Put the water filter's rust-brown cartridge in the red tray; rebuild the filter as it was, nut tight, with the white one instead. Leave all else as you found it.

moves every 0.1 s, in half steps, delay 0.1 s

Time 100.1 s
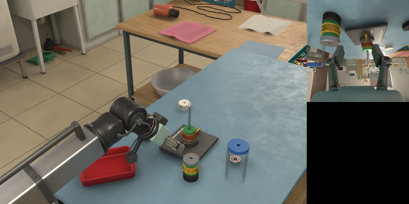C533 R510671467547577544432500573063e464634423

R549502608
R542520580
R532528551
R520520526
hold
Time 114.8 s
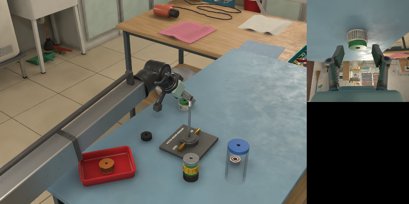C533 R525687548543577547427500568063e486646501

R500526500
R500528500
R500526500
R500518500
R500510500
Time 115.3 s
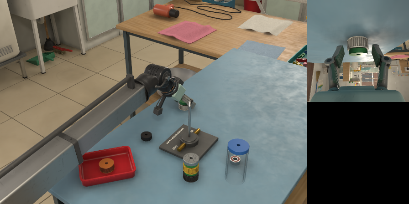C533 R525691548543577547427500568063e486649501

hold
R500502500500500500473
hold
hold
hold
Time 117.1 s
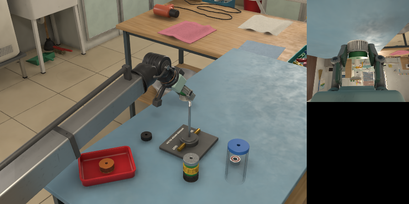C533 R525674537544577547428500569045e485634491

R499404380
R498404381500504500500
R499404380500504500500
R499406380
R499408383500504500500
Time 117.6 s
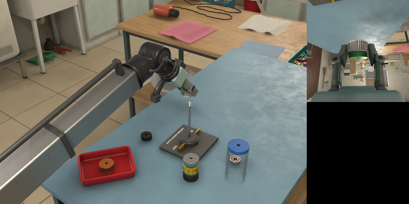C533 R525656513545577546429500571045e483618469

R498424390
R499444403
R500478433
R501506458
R499516482
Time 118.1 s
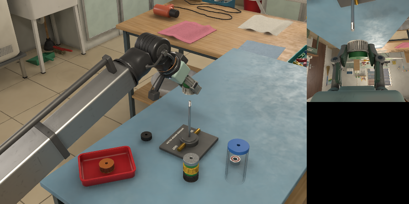C533 R525642493546576545430500572045e482606451

R500514493
hold
hold
hold
hold
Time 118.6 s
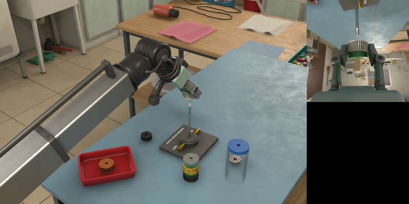C533 R525644491546577545430500572045e481608449

R500510500
R500520500
R500528500
R500530500
R500528500
R500524500
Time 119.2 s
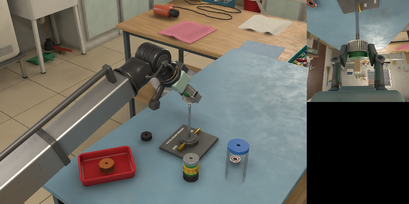C533 R525648491546577545430500572045e481611449

hold
hold
hold
hold
R500514500
R500528500
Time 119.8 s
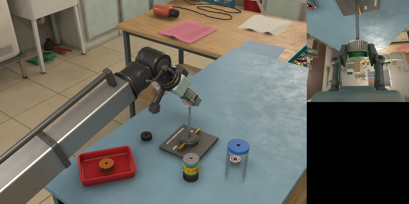C533 R525651491546577545430500572045e481614449

R500554500
R500576500
R500592500
R500600500
R500602500
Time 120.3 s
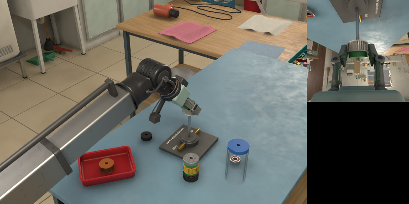C533 R525661491546577545430500572045e481623449

R499600498
R499586498
R499570498
R500548500
R500536500
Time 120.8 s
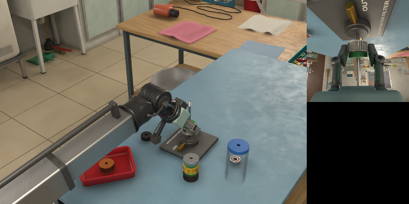C533 R525679491546576545430500572045e481639448

hold
R500510500
hold
hold
hold
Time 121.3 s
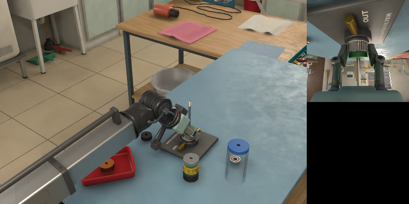C533 R525683491546577545430500572045e481643448

R500500500500502500518
hold
hold
hold
R499498498
R491494493
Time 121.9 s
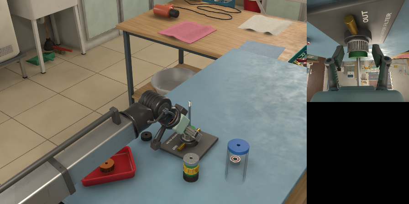C533 R525683491547577545431500572063e481643448

R483486482
R464470466
R448456447500500500503
R440446421500500500503
R443446399
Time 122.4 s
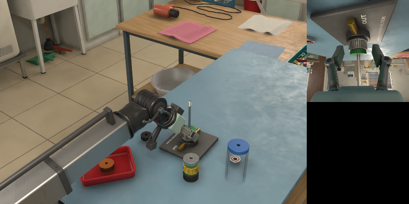C533 R521680487547576545431500572064e476640444

R460452380
R475458366500502500500
R485466360
R492470359500504500500
R498484374
